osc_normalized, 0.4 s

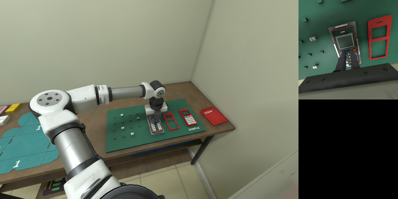R 609 -228 49, -1 0 -100, -18 -98 0, 14. Base. Camera 248 -33 569, 69 -30 -66, -40 -92 0

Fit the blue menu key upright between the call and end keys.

[0.000, 0.000, -0.007, 0.000, 0.004, 0.000, 0.47, 0.000, 0.000, 0.000]
